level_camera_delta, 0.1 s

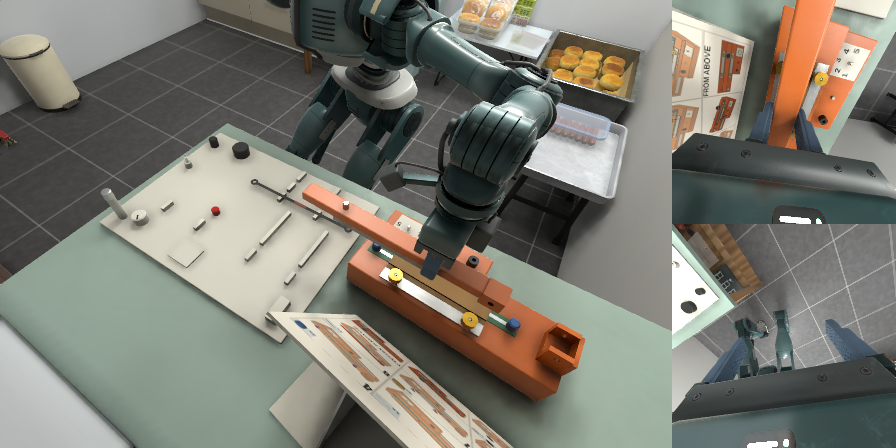R -372 293 911, 0 100 0, -64 0 77, 110. L 149 416 263, 0 100 1, 57 -1 82, 29. Base. Camera 561, 2 79 62, 100 -2 0

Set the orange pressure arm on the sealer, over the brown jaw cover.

R500500500 L549501481499500501471 B500500500
